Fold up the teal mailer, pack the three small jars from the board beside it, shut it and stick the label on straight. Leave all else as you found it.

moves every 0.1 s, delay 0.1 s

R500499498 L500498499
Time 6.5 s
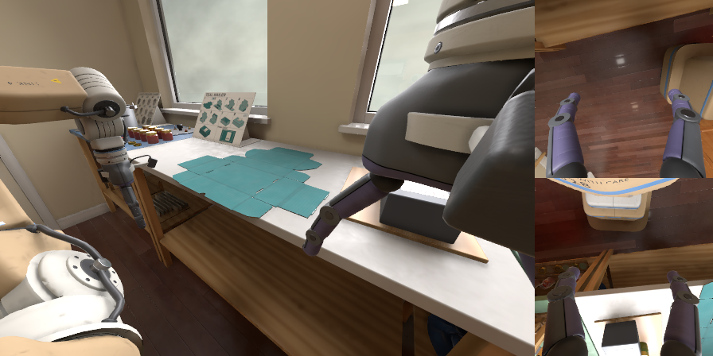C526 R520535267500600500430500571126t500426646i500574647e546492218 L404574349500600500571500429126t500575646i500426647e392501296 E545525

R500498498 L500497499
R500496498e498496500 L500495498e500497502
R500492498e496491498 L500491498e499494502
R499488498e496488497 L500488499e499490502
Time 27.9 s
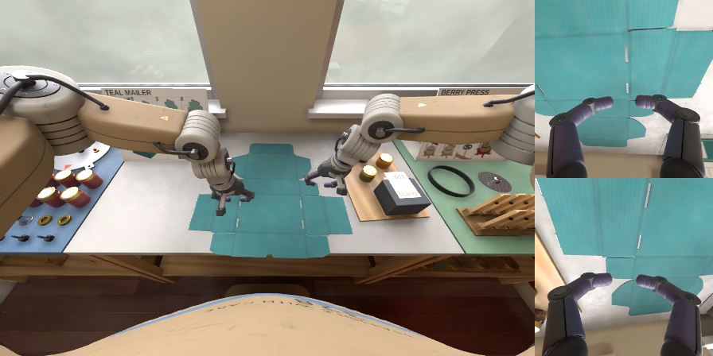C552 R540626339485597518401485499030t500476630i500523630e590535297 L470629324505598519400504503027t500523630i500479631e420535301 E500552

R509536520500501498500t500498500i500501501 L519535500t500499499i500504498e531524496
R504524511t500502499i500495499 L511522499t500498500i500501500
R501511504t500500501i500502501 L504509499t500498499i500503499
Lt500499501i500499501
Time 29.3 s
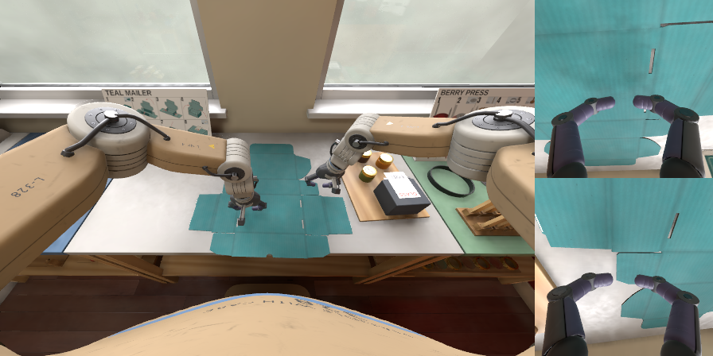C552 R545641348488598518401488501028t500477630i500522630e582545299 L478644325501598519400500503023t500520630i500481631e434545300 E500552

L498507499
L498514499
L498515499
L499511499
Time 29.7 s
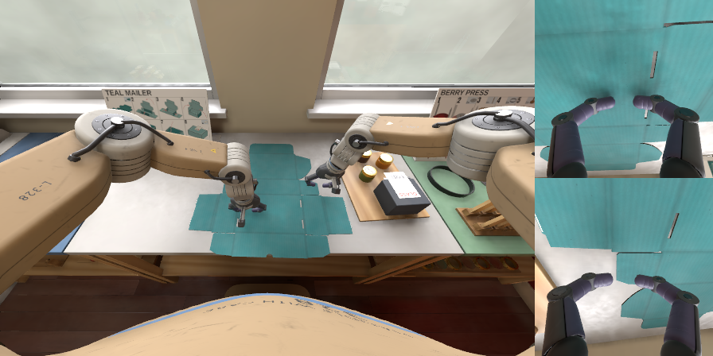C552 R545641348488598518401488501028t500477630i500522630e582545299 L478648325500598519400500503023t500520630i500481631e435547300 E500552

L499509499
L499511499t500500502
Lt500500502i500501502
L498510498t500497502i500504501
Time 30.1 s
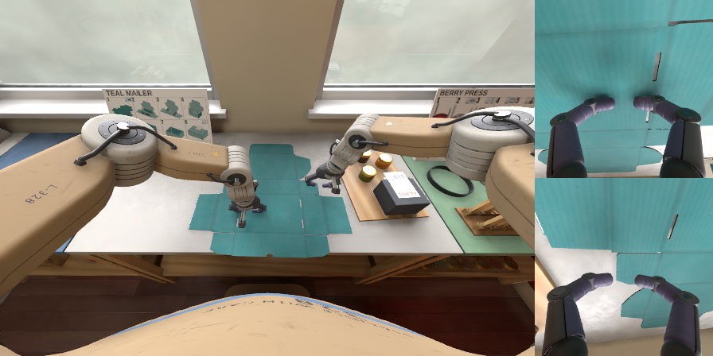C552 R545641349488598518401488501028t500477630i500522630e582545300 L478650326500598520400500503023t500520627i500481628e435550300 E500552

Lt500495500i500508499
Lt500493500i500510498
R499499499
R500505499 Lt500497502i500504501
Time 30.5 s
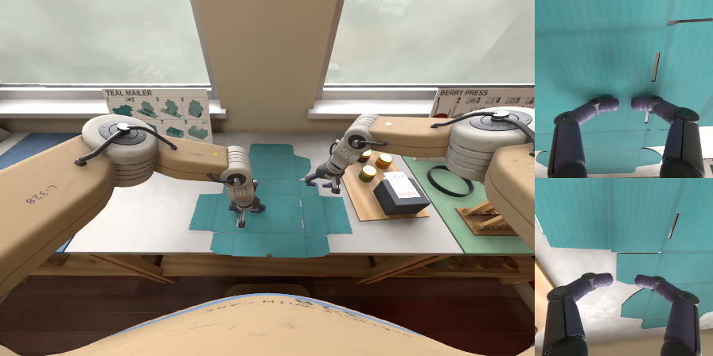C552 R545641349488598518401488501028t500477630i500522630e582545299 L477650326500598519400499503012t500516625i500488625e435550300 E500552

R500511500 L501508497t500500504i500499503
R498512499 Lt500502505i500496505
R497511499 Li500495505
R497508499 Lt500503505i500494505
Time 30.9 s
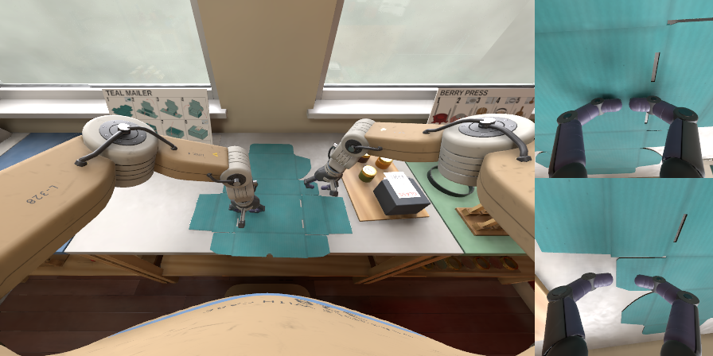C552 R544646349488598518401488501028t500477630i500522630e580548299 L477650326500598520400499503008t500515624i500490624e435550300 E500552

R497506499 Lt500504505i500493505
R495502499 Li500492506
R493500499 Lt500504506
R492499499
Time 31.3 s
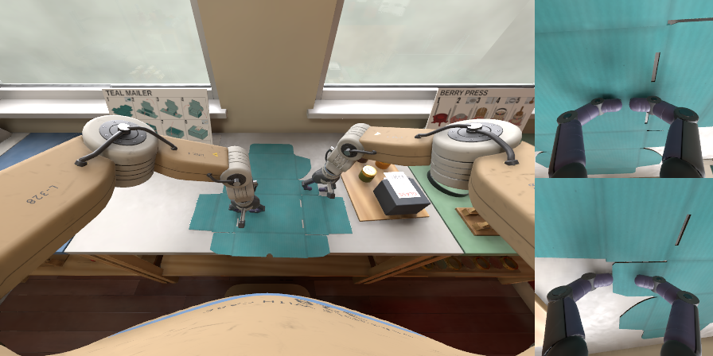C552 R543649349488598518401488501029t500477630i500522630e578550299 L477650326500598520400499503008t500515624i500490624e435550300 E500552

R492498499
R494497499500500501500t500502499 Lt500505506i500491506
R495495499501499503500t500504498
R496490499502499505500t500505498e512493499
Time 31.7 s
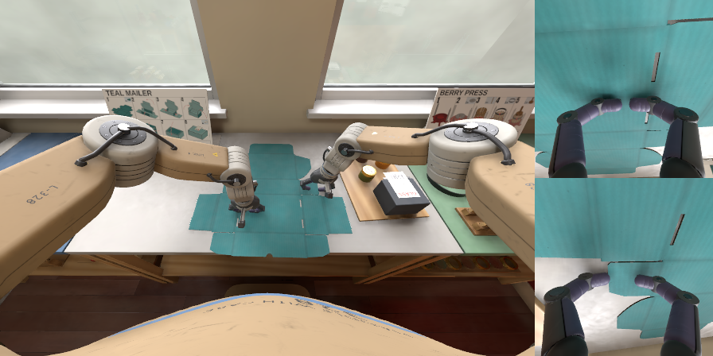C552 R541648349488598518401488501033t500473632i500522630e577550300 L477650326500598520400499503008t500515624i500490624e435550300 E500552

R496484499502499508500t500507497
R495479499502498509500
R493476499503498509500t500508497
R488475499504498508500t500508497
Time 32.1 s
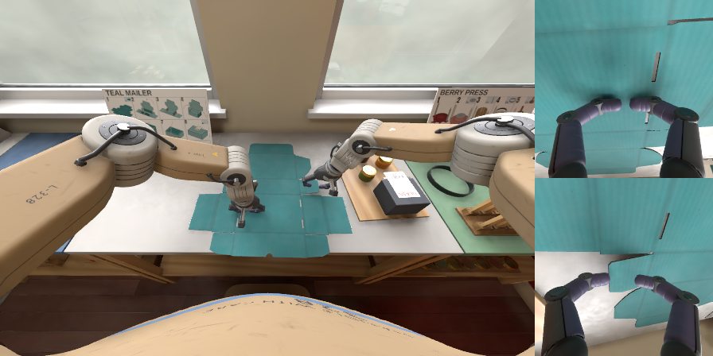C552 R540642349478595520403478498032t500474631i500522630e584547298 L477650326500598520400499503009t500515624i500490624e435550300 E500552

R483476499504498506500t500508497
R478481499503499503500
R474487499503500501500t500504500
R469497499504500500500t500501501
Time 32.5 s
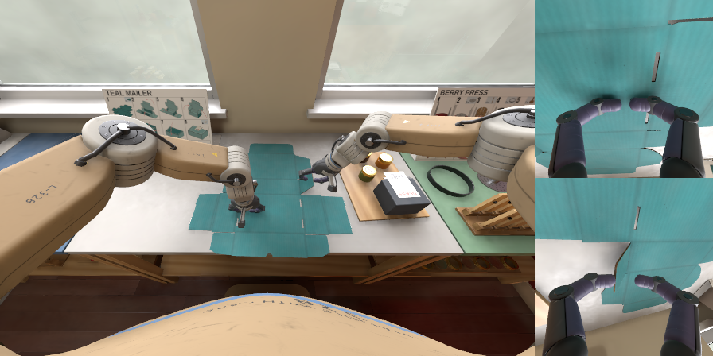C552 R534633350471592525404472496024t500482627i500522630e589543297 L477650326500598520400499503009t500515624i500489624e435550300 E500552

R466507500505500500500t500498503
R465514499503500499500t500495506
R467516500502501498500t500493507e465511506
R469517500501502496500t500495504
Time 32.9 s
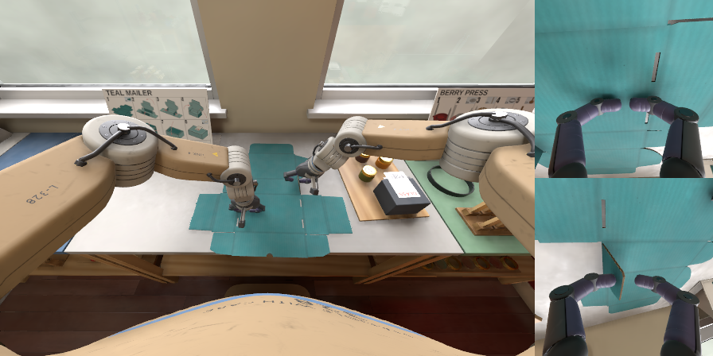C552 R520636350473591530404473494025t500481629i500522630e580546300 L477650326500598519400499503009t500515624i500489624e435550300 E500552

R476520500500502493500t500496502
R483520500500502492500t500497501
R490517500501502494500t500498500
R495509500501502497500
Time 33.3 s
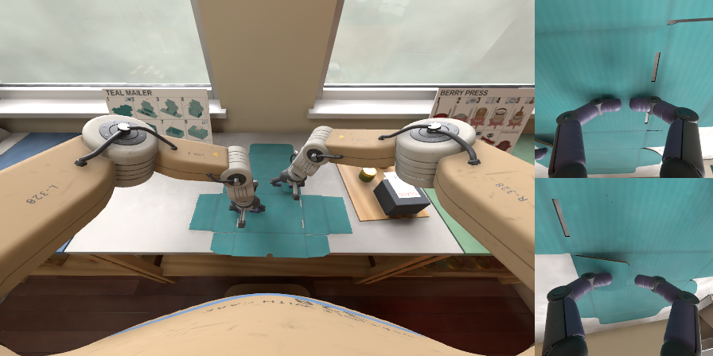C552 R511645351482594531402482497030t500476632i500522630e563551300 L478650326500598520400500503009t500515624i500489624e436550300 E500552

R500500499t500499500
R507488498500499502500
R515476497500498505500t500500501
R523473490500499503500t500501500
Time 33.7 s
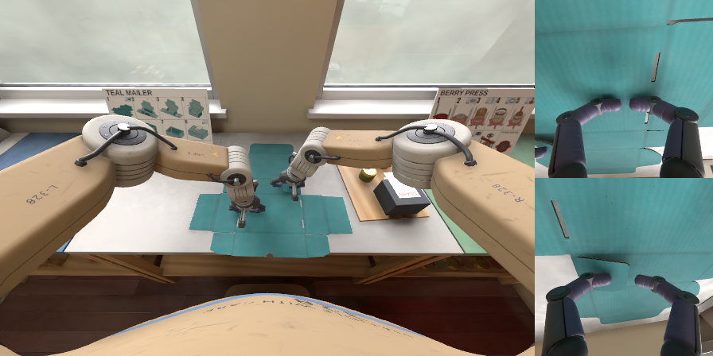C552 R513643350482593531402482497031t500475631i500522630e562551300 L478650326500598519400500503009t500515624i500489624e436550300 E500552

R529480480499500500500t500501499e536482500
R534488467493501498500t500501499
R536496455487501497500t500501499
R530500451490500497500
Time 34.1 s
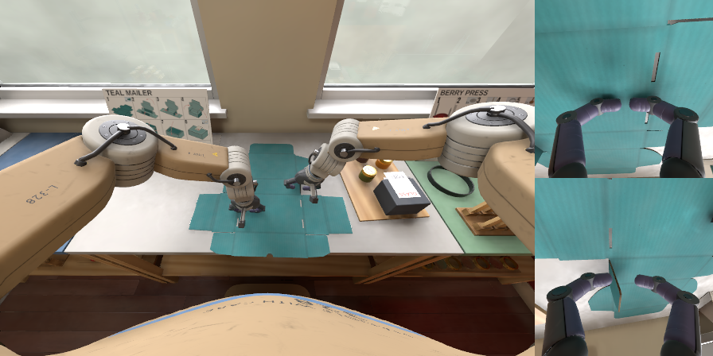C552 R525636340482595526402482499029t500476630i500522630e579544300 L478650326500598520400500503009t500515624i500489624e435550300 E500552

R522502450495500498500
R517503450497501498500e522499493
R517503449
R517502451499500498500
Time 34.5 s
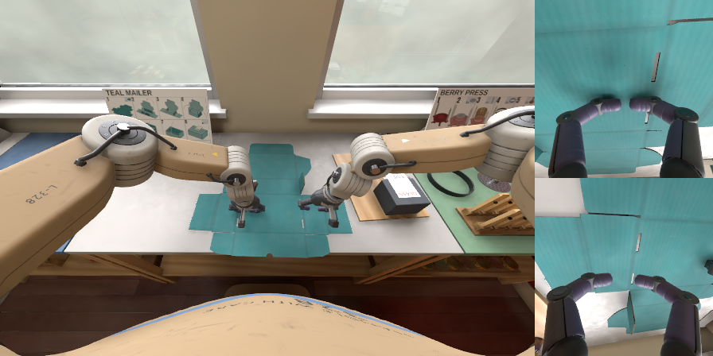C552 R535637318485597519401485501029t500477630i500522630e591543297 L477650326500598520400500503009t500515624i500489624e435550300 E500552

R516504452499500497500
R514512458
R510518470499500499500
R506514482499500499500
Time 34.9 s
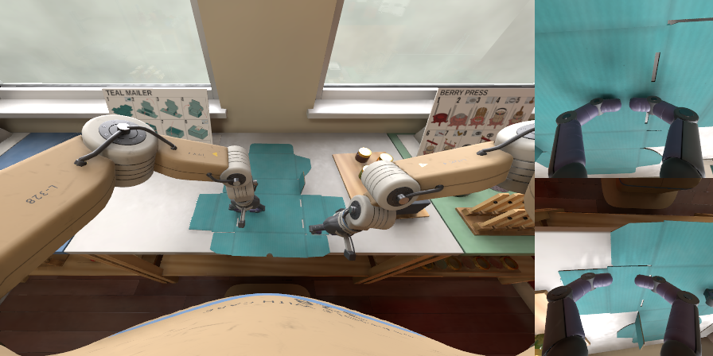C552 R542641300488597519401488501029t500477630i500522630e597546294 L477650326500598520400500503009t500515624i500489624e435550300 E500552

R502506491
hold
hold
hold
hold
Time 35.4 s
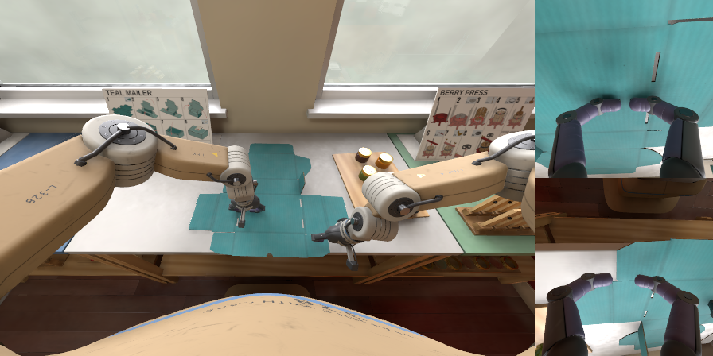C552 R543644296489598518401488501029t500477630i500522630e598550293 L477650326500598520400500503009t500515624i500489624e435550300 E500552

hold
R499500500
hold
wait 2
R499504500
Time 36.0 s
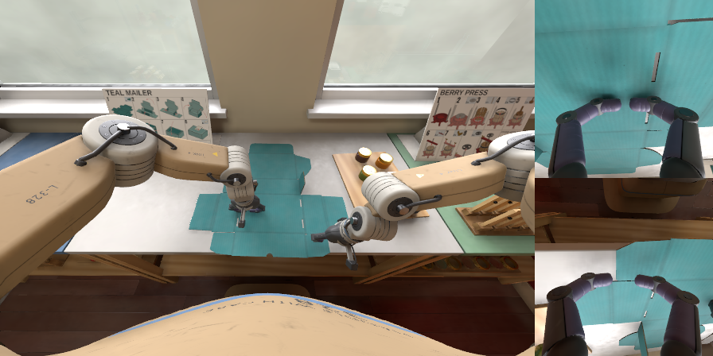C552 R543644296489598518401488501029t500477630i500522630e598550293 L477650326500598520400500503009t500515624i500489624e435550300 E500552

R498510499
R498510499
R497506499
R494502499500500500500
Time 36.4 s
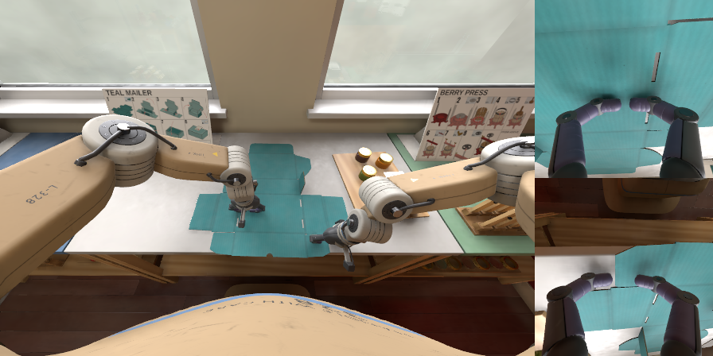C552 R542648296489598518401488501029t500477630i500522630e597553292 L477650326500598520400500503009t500515624i500489624e435550300 E500552

R492500500
R492499500
R492498500
R493497500500500501500e497497503
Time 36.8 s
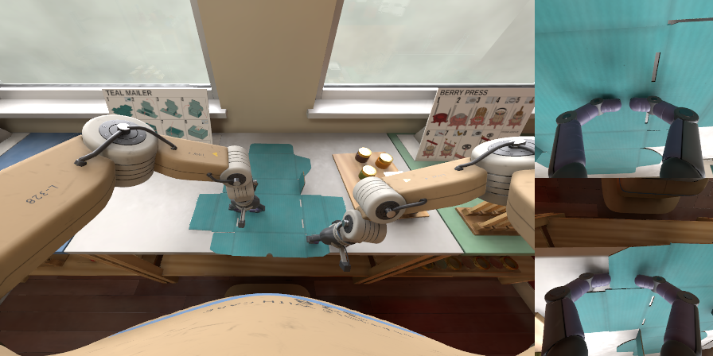C552 R540649296489598518401489501032t500474631i500522630e595554293 L477650326500598520400499503009t500515624i500489624e435550300 E500552

R495495500500500503500t500505499e504496499
R496490500500499506500t500507498e515494494
R497485500501498508500t500508497
R495480500501498509500t500509497
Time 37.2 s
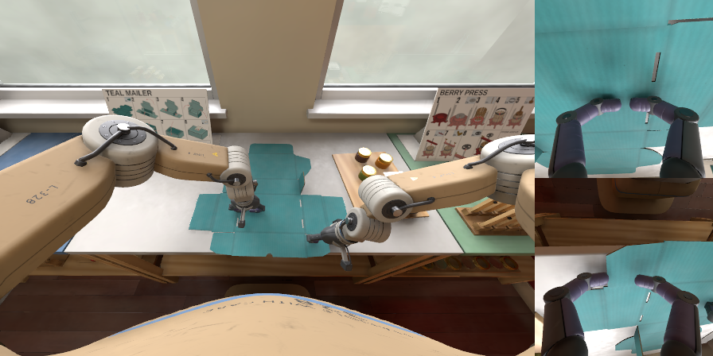C552 R539646296484597517401484500034t500472632i500522630e597552293 L477650326500598520400499503010t500515624i500489624e435550300 E500552

R492476500500499510500t500510496
R488475500500499508500
R483476500501499506500t500510497
R478481500500499504500
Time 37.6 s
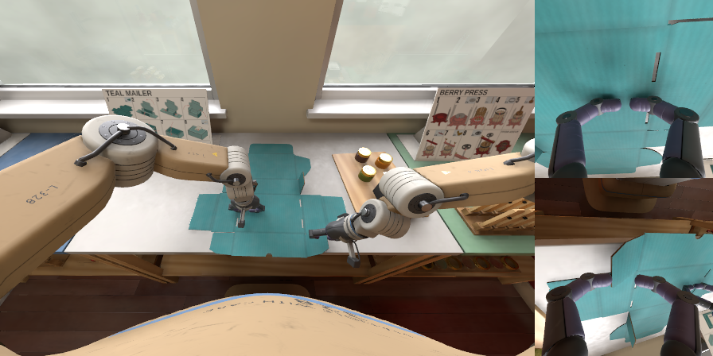C552 R536637297473595518404472498028t500478628i500522630e605548289 L477650326500598520400499503010t500516624i500489624e435550300 E500552

R474487500
R470497500t500501501
R467507500t500498503
R465513500500500499500t500494506e460509516
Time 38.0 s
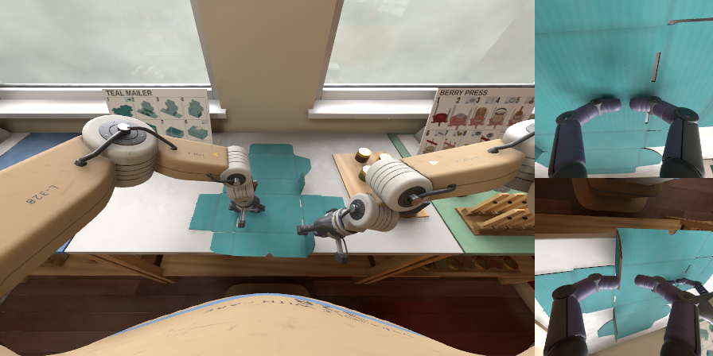C552 R526632297470594517405470498019t500487623i500522630e598545294 L477650326500598520400500503010t500515624i500489624e435550300 E500552

R466514501501501498500t500493505
R470516500500501495500t500494503
R476520499500501493500t500495502
R483520500500502492500
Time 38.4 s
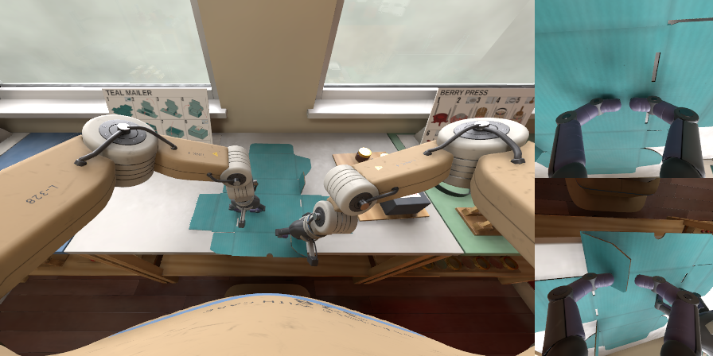C552 R513640297476595517403475498028t500478630i500522630e579550299 L478650326500598520400500503010t500515624i500489624e435550300 E500552

R489518500500502493500t500498501
R495509499
hold
Rt500500501
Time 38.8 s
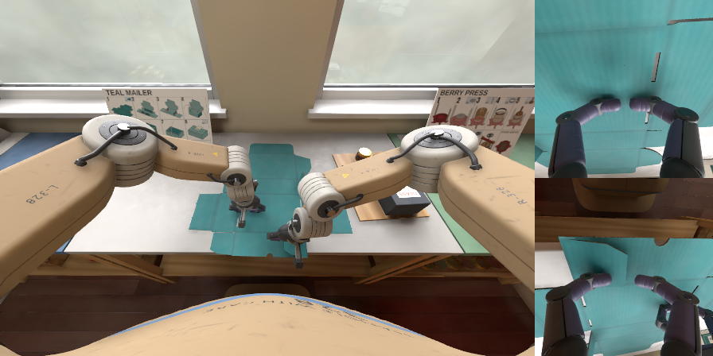C552 R509646298484597518401483500030t500476630i500522630e566554300 L478650326500598520400500503010t500515624i500489624e436550300 E500552

hold
L500499499500500500500
Rt500500501
R499500499
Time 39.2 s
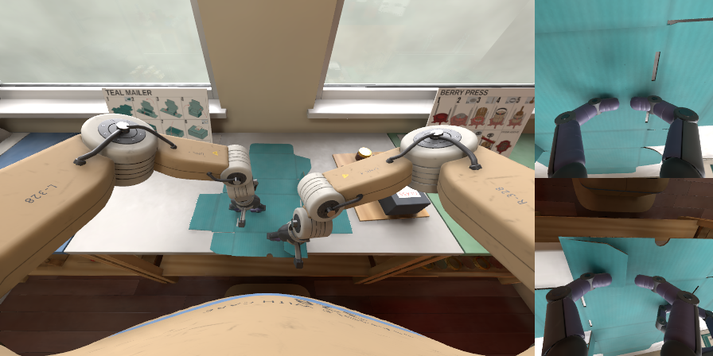C552 R509646297484597517401483500030t500476630i500522630e566554300 L478649326500598519400499503015t500517627i500485627e435549300 E500552

Rt500501501
L499499499
hold
hold
hold
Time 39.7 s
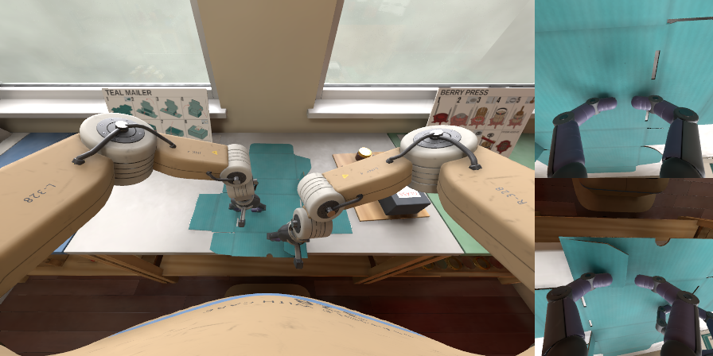C552 R509646297484597517401483500029t500477630i500522630e566554300 L478649326500598519400500503019t500518629i500483629e435549300 E500552

L499499499
hold
Rt500500502
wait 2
R506487499500499503500t500504500i500495500
R514475500501499505500 Lt500503501i500497501
R523474507t500500499i500499500 Lt500504501i500496501
R531480516500500500500t500503498i500495498 L500499498t500504501i500496501
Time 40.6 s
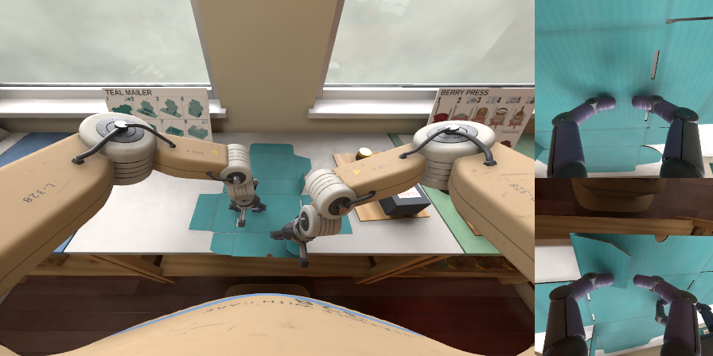C552 R512641297480596518402480499023t500480630i500519630e572551300 L478649326500598519400500503020t500519629i500482629e435549300 E500552

R536489531500500497500t500507497i500490495 L501495498t500504501i500496501
R534496541501501495500t500510496i500486493 L499489498i500496501
R508501540501502493500t500500501i500502502e490492504 L487479503500500499500i500498501
R482503537501502491500t500496503e457496510 L473471511500500498500t500499500
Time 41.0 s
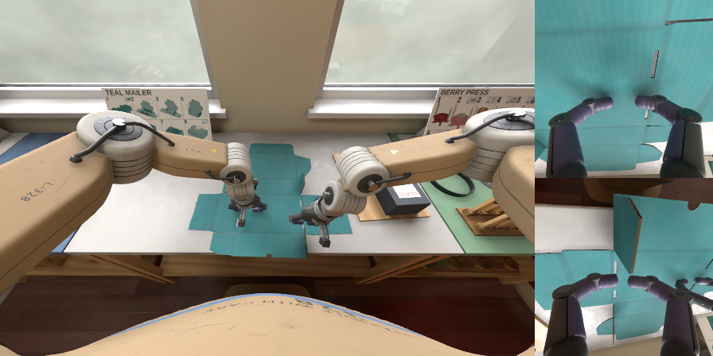C552 R526636310483597519402483500008t500486627i500510626e586545298 L478647326500598519400500503029t500523630i500478630e434547300 E500552

R466504534501501490500e441500509 L465479523499501496500t500499500
R464506531500501491500i500504502e436503504 L464491534498501495500i500501500
R468516524500502493500 L465497539499501495500
R473524515501501495500 L468500539499501495500
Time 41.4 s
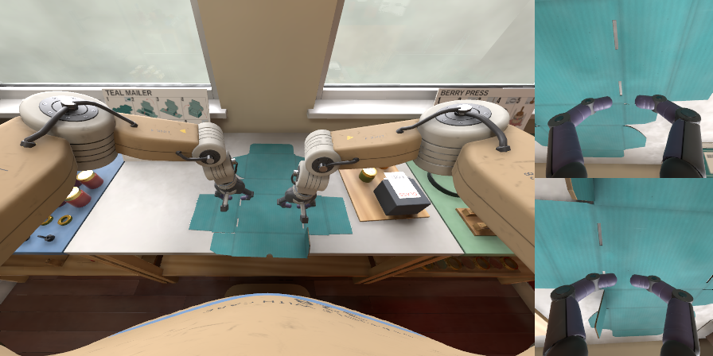C552 R516639325496598518400496502017t500483630i500516630e565544301 L465639335505598518400505504029t500523630i500477631e421541301 E500552

R484524506 L472509534499501496500
R494519500 L478517526500500496500
R500515498 L488512514501500498500
R501512498 L496503504
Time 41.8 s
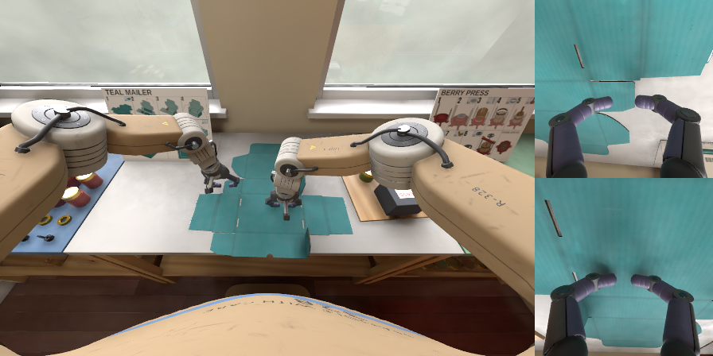C552 R509648330501598519400500503018t500482630i500517631e551551298 L453643350512598516401511505028t500523630i500478631e417545300 E500552

R501511498
Ri500501502 L501500499
R501510498t500502501i500498501
Rt500504501i500495500
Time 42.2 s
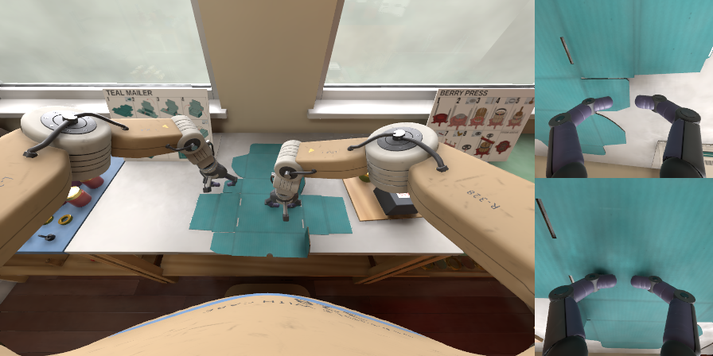C552 R509650331501598519400500503018t500482627i500517628e550552299 L452644352512598517401512505028t500523630i500478631e417547301 E500552

Rt500506500i500492499
Rt500506500i500491498
Ri500494500
Rt500501503i500498502
